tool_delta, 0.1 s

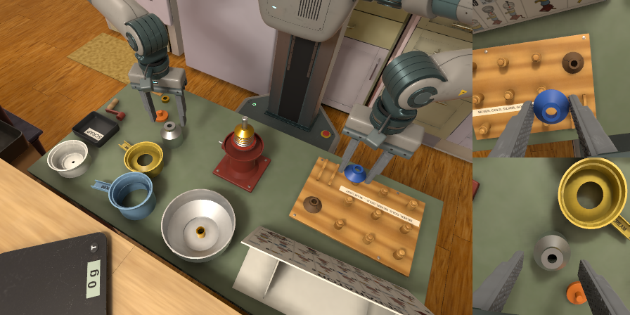R -183 624 576, 0 100 0, -99 0 17, 76. L 281 562 364, 1 100 -1, -87 1 49, 50. Base. Camera 716, 1 82 58, 100 -2 0

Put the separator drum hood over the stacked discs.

R500500500500500500500 L506564466499500500494 B500500500
